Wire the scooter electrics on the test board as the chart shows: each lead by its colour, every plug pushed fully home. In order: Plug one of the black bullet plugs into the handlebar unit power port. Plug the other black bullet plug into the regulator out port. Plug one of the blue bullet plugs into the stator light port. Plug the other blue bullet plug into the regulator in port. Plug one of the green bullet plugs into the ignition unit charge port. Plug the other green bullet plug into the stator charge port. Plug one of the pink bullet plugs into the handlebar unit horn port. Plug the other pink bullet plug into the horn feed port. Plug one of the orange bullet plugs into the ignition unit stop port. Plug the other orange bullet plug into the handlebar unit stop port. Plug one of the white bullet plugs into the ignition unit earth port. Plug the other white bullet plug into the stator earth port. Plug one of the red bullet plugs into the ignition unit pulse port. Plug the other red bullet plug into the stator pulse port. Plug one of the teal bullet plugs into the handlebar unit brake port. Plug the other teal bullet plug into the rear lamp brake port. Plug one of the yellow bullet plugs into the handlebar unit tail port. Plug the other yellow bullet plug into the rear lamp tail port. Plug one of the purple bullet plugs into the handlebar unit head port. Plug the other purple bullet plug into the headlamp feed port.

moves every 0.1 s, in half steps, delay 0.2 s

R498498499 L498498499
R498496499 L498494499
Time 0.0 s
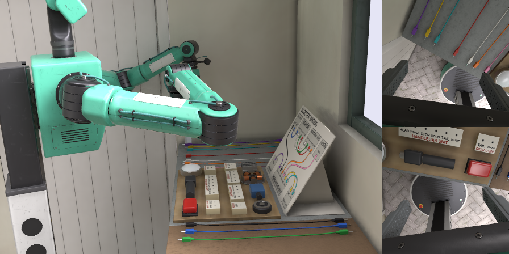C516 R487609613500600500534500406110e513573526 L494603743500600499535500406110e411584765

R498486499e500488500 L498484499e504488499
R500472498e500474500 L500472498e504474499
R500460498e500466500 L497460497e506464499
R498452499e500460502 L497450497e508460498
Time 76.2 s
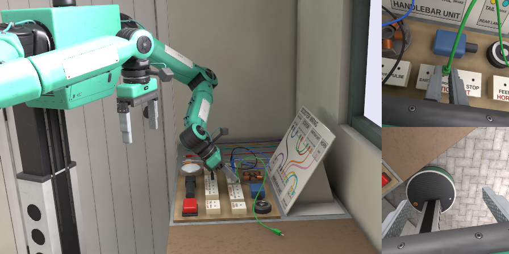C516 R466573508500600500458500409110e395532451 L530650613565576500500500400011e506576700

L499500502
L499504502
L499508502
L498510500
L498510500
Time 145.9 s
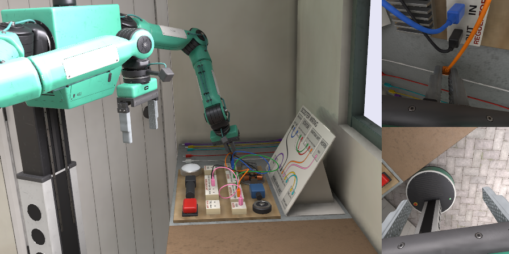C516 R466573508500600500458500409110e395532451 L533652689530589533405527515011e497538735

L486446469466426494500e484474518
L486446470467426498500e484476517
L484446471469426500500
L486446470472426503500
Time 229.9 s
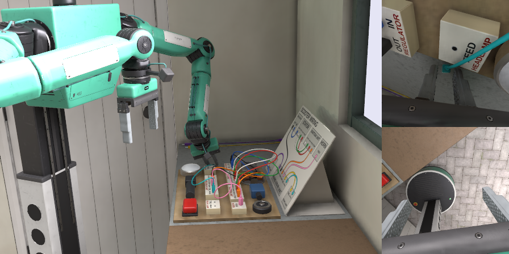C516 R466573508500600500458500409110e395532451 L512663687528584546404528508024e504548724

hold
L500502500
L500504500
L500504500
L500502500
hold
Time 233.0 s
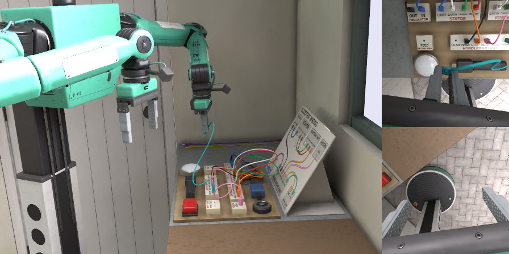C516 R466573508500600500458500409110e395532451 L505614645502600504488505401011e504535730

L481498377495492495500e571542379
L486498378497498488500
L499502383499500480500
L511508388499500473500
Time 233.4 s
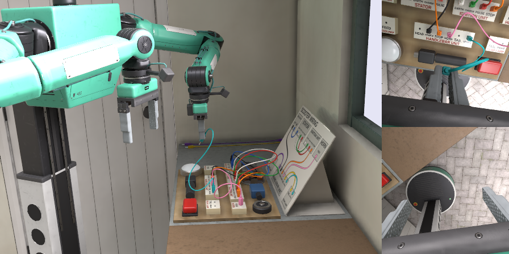C516 R466573508500600500458500409110e395532451 L501614619503600501500501400011e519544704

L521526402498500468500
L526548417499500463500e512538394
L525574436498500461500e499544407
L522592449498500461500e488554420
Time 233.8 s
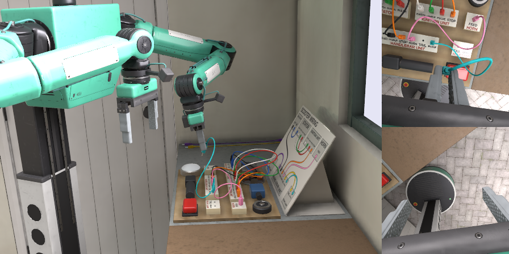C516 R466573508500600500458500409110e395532451 L504618595523597501500501400011e525552678

L516598465498500468500e480558437
L513592476499502473500e478554452
L507576488499502482500e480544468
L503558495499502490500e485530481
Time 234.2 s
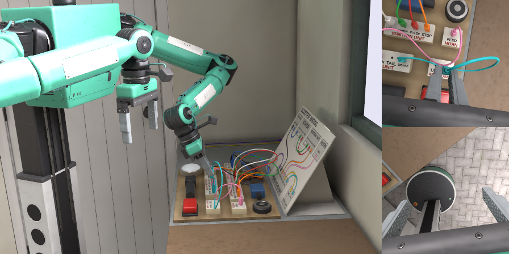C516 R466573508500600500458500409110e395532451 L508635585545589501501500400011e523561665

L502538501
L501524504
hold
L499502504
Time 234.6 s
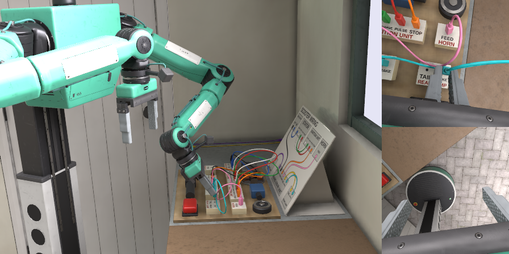C516 R466573508500600500458500409110e395532451 L510649582553585500500500400011e519569660

hold
hold
hold
hold
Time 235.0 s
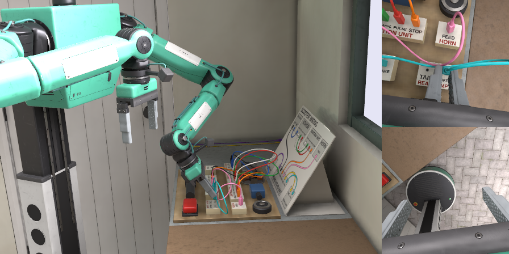C516 R466573508500600500458500409110e395532451 L510650583553585500499500400011e519569661

hold
L499498504
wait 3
L500508502
L503514503
L509512504
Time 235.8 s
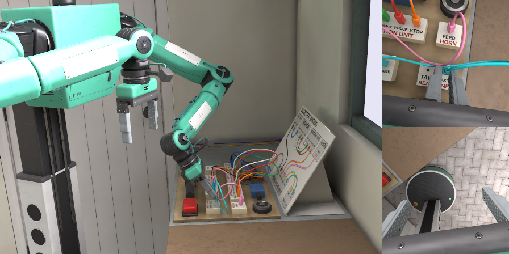C516 R466573508500600500458500409110e395532451 L510650583553585500500500400011e519569661

L515506502
L513502501
L502498501
L488496503
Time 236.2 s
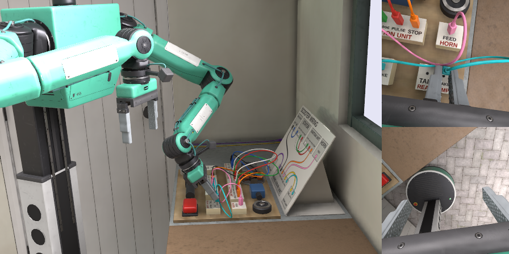C516 R466573508500600500458500409110e395532451 L512653583553585500500500400011e518570661

L480496503
L484498502
hold
hold
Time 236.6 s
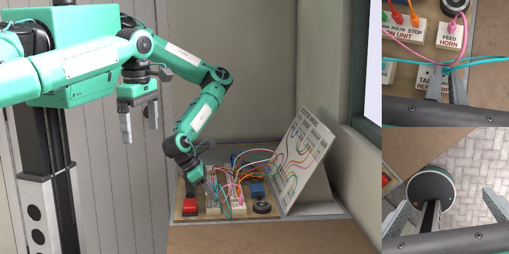C516 R466573508500600500458500409110e395532451 L510652583553585500499500400011e518571661

hold
L499500502e503496495
L499506502e500498494
L499508502
L499510502
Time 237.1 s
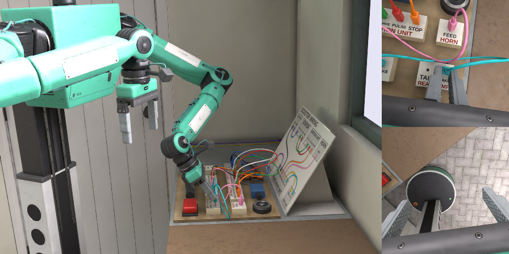C516 R466573508500600500458500409110e395532451 L510653583553585500500500400011e518570660

L499512502
L501512504
L501514504
L501514504
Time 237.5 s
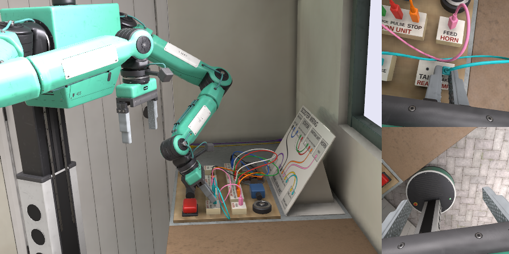C516 R466573508500600500458500409110e395532451 L509655583553585500500500400011e517571660

L501516504
L501518504
L501518504
L500500502500500500500
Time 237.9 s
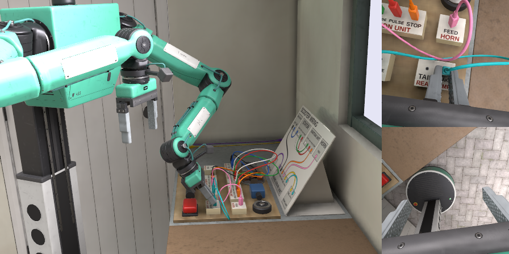C516 R466573508500600500458500409110e395532451 L509657583553585500500500400011e517572660

hold
hold
hold
hold
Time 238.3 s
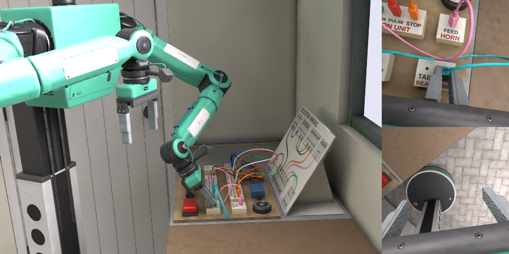C516 R466573508500600500458500409110e395532451 L509657583553585500500501400011e517573660

hold
L501498504
L501496504
hold
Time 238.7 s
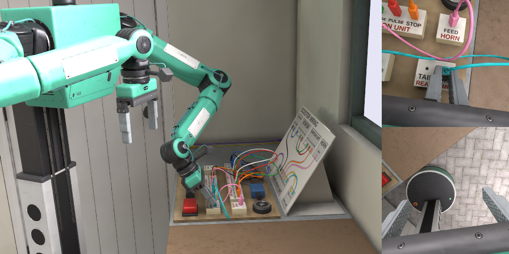C516 R466573508500600500458500409110e395532451 L509657583553585500500500400011e517573660

hold
L500496502500498500514
L500496502500498500507
hold
L499498502
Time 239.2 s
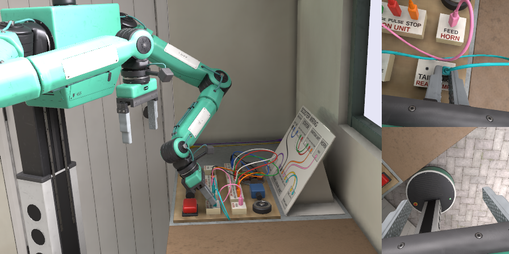C516 R466573508500600500458500409110e395532451 L510656583552585500500500400024e517572661

L497496503
L494492501
L488484503
L480470503
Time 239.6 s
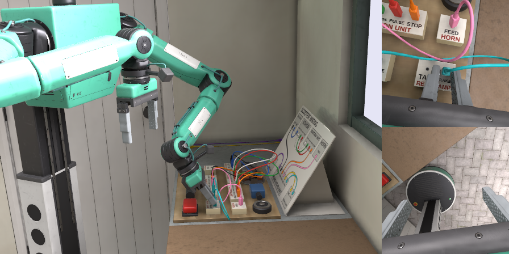C516 R466573508500600500458500409110e395532451 L509656583553585500500500400018e517572661

L475454506500500502500e509484502
L473436515500500506500e516472513
L478422526498500509506e520464530
L486408541500500515500e523454550
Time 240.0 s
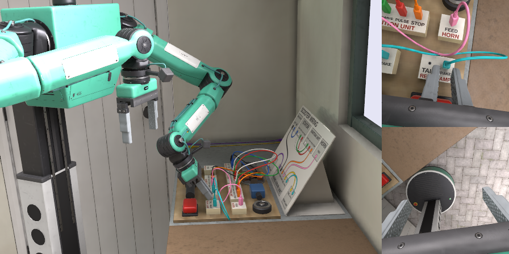C516 R466573508500600500458500409110e395532451 L505648584552586500500500400018e519569662

L490398552501500520500e524442564
L495398563500500523500e520434579
L497406571500500523500
L499428585500498525500
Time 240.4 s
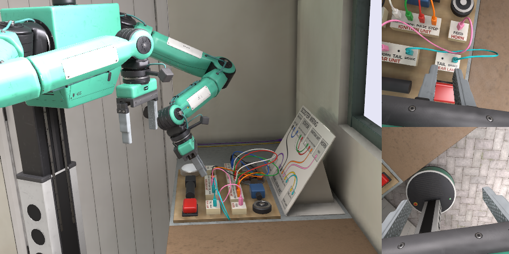C516 R466573508500600501458500409110e395532451 L502628593541591500500500400024e523557676

L496450600500498525500
L496474614500500525500e465446639
L496490625500500525500
L497498629500498525500
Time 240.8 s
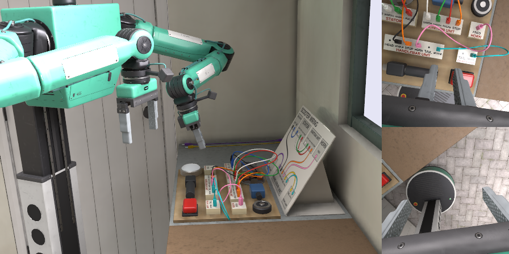C516 R466573508500600501458500409110e395532451 L502614611524597499500499400024e519546702

L495500629500498525500
L495500627500500525500
L495500627500500525500
L495500627502500524500
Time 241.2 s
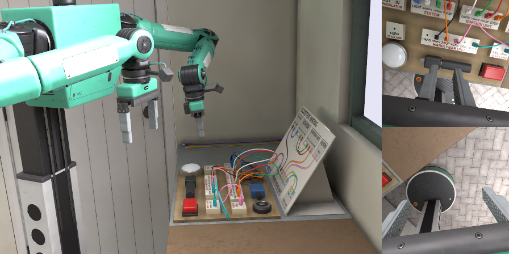C516 R466573508500600500458500409110e395532451 L502614635508600499501499400024e506537726

L495498627502500524500
L497498627500500525500
L495500627500500525500
L495500625500500525500
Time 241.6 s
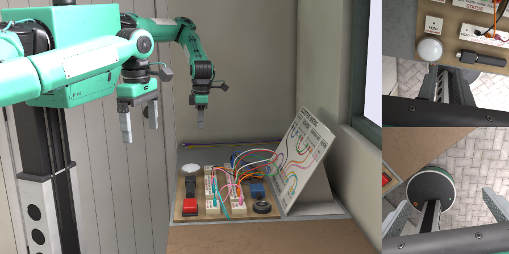C516 R466573508500600500458500409110e395532451 L501613663490599499502499400024e484525747

L495498627500500525500e435472527
L495498627502500524500e443478521
L495498625502500524500e460484512
L495500625502500524500e473490507
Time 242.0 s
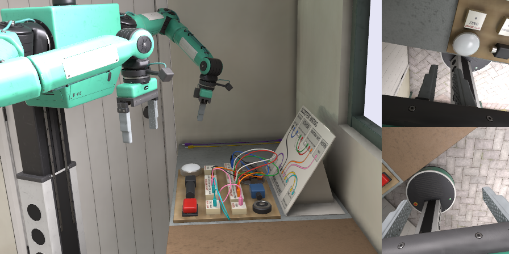C516 R466573508500600500458500409110e395532451 L501613694470595498502498400024e462515757

L495500625500500525500
L495510621500500525500
L495522613502500524500
L496544600502500524500
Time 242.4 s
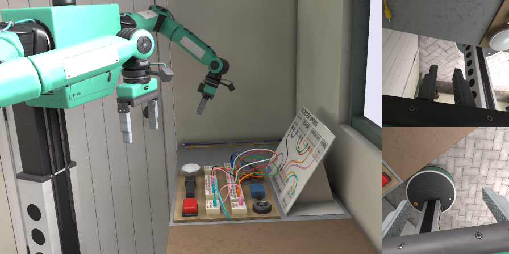C516 R466573508500600500458500409110e395532451 L500614721453588497503498400024e458513758

L496564590502500524500
L497586577502502524500
L497598569502502522500
L495602561501500520500
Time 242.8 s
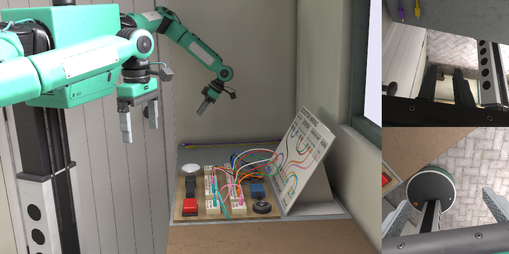C516 R466573508500600500458500409110e395532451 L499625742438578497504499400024e470519754

L491598556501500520500e590582440
L486586543502502516500
L485568529502502510500
L481546515
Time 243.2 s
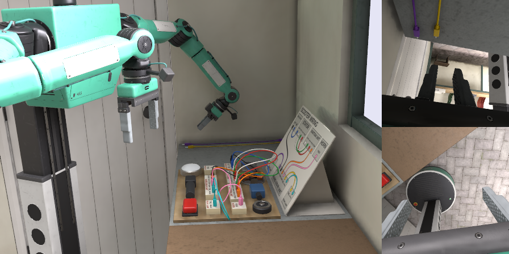C516 R467573508500600500458500409110e395532451 L498646756426567496504499400024e488535743

L484526504
L490510501
hold
hold
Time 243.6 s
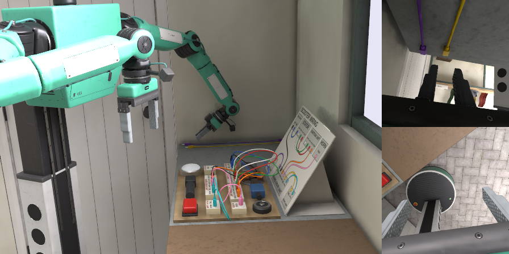C516 R466573508500600500458500409110e395532451 L495655759424564497504500400024e491542740

hold
hold
L498498499
L497498497
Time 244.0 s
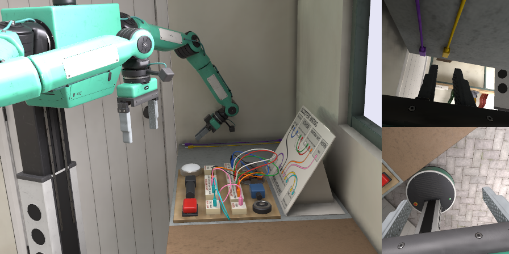C516 R466573508500600500458500409110e395532451 L496656759424565497504500400024e491542740

L497498495
hold
hold
hold
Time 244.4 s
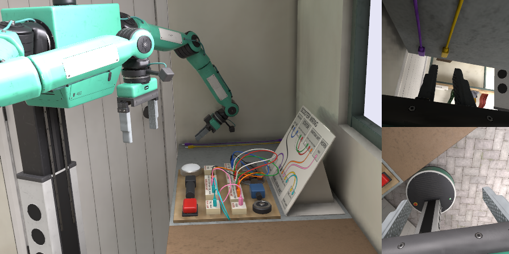C516 R466573508500600500458500409110e395532451 L495656758424565497504500400024e491542740

L486508501
L474522502
L466532503500502500500
L466536503
L475528500
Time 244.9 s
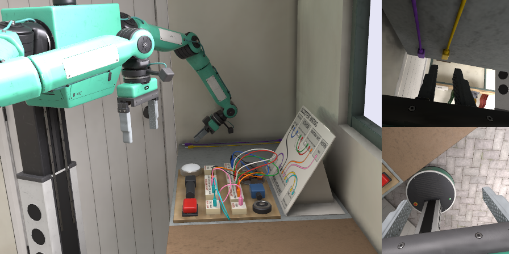C516 R466573508500600500458500409110e395532451 L492659759424565497504500400024e490544739

L485518498500500500500
L494510500
L498506499
L498504499
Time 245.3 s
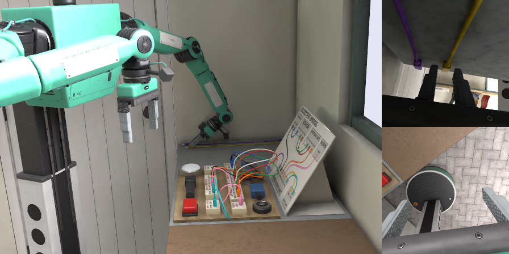C516 R466573508500600500458500409110e395532451 L488665759423564498503500400024e490548738

L498504499
hold
hold
hold
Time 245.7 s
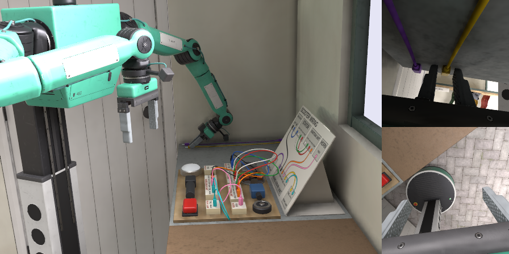C516 R466573508500600500458500409110e395532451 L488666759423564498503500400024e491549737

L498502500500500500476
hold
hold
hold
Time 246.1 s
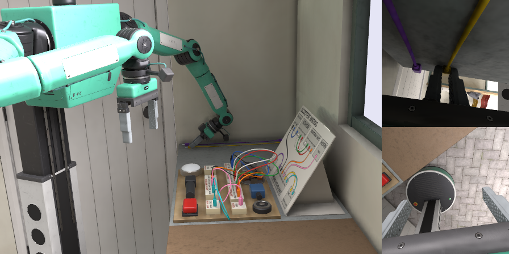C516 R466573508500600500458500409110e395532451 L488666759423564498503500400011e491550737

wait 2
L498494500
L501482498
L506462492
L506444484
L509422469
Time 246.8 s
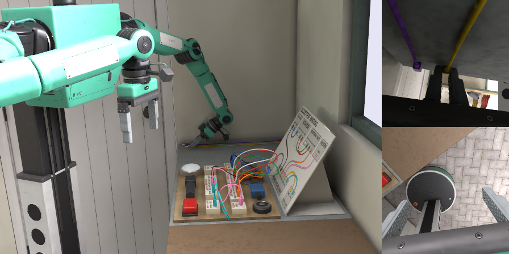C516 R466573508500600500458500409110e395532451 L488664759423564498503500400011e490546739

L507408455
L507400445
L507394436500500498500
L508392432500498494500
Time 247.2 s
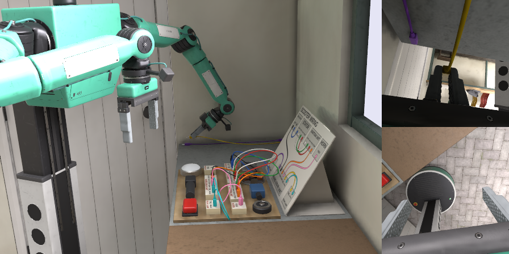C516 R466573508500600500458500409110e395532451 L491647751424565498503500400011e483530747

L505394431499498488500
L506406424499500480500e432456532
L508420418499500473500e432466525
L509442405500500467500e447480518
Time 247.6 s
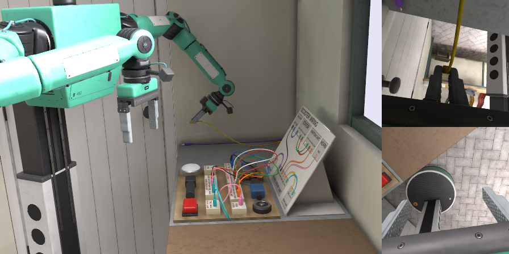C516 R466573508500600500458500409110e395532451 L493627739427569498503500400011e472520754

L510462394499500463500
L514482385498500461500
L517494378498498461500
L516498374498500461500
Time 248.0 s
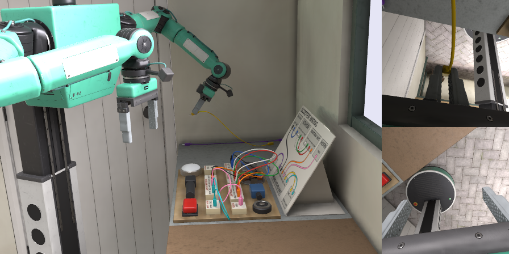C516 R466573508500600500458500409110e395532451 L496614716449586499502500400011e459514758

L516498374498500461500
L516500374498500461500
L516500374498500461500
L516498374498500461500
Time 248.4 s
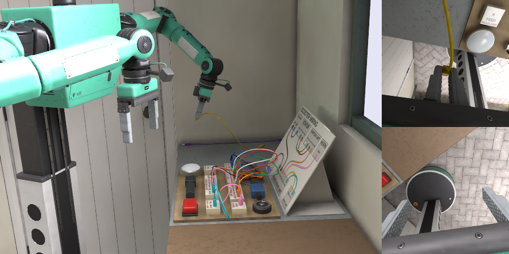C516 R466573508500600500458500409110e395532451 L500614689475597499502500400011e467517756

L516498376500500461500
L516498374500502461500e611550433
L516498374498502461500
L515502379498500461500
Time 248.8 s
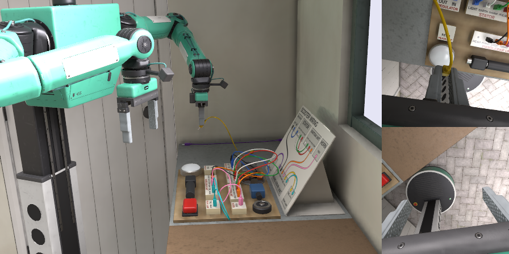C516 R466573508500600500458500409110e395532451 L503614662504600500501500400011e487527745

L512512385500500461500
L513528396500500461500
L510550409500500461500e568586378
L506574426500500461500e543592386
